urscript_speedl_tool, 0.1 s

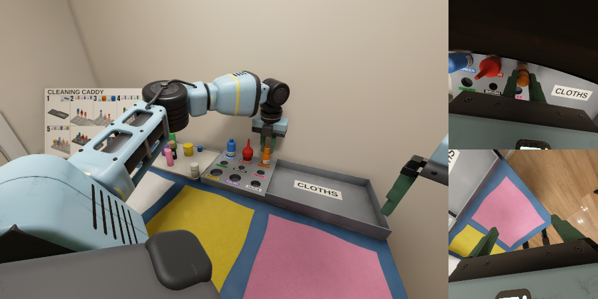R 284 203 131, 0 100 0, 57 0 -82, 110. L 159 314 552, 6 99 11, 90 -1 -44, 23. Base. Head 55 30. Camera 407, 0 50 87, 100 0 0

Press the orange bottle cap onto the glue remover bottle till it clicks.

speedl(in_tool([0.000, 0.000, 0.000, 0.00, 0.00, 0.00]), a=5) # right
rq_move(0) # right
speedl(in_tool([-0.001, 0.000, 0.011, 0.00, 0.00, 0.00]), a=5) # left
rq_move(218) # left
set_base([0.000, 0.000, 0.00])
set_head([0.00, 0.00])
